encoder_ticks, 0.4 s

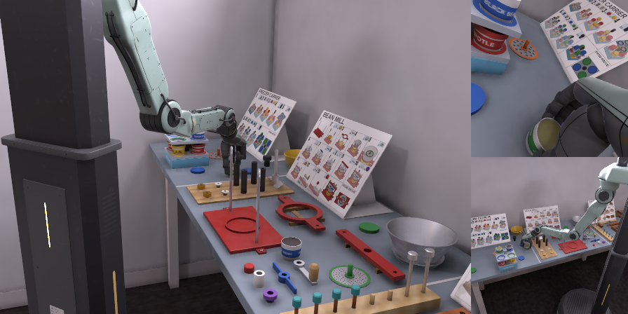R joints 5 18 69 6 -50 -10, 701 -15 39, 0 0 -100, 100 5 0, 46, tips 20 22 149, 31 87 150, 8 87 150, -13 49 79. Torso joints 786. Base. Camera -830 -785 600, 86 42 -29, 45 -90 2
2101,2255,2828,2116,1477,1936,46,20,22,149,31,87,150,8,87,150,-13,49,79,786,0,0,2048

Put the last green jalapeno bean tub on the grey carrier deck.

2102,2249,2872,2120,1439,1929,29,21,35,147,30,78,149,8,79,148,-13,49,74,786,0,0,2048
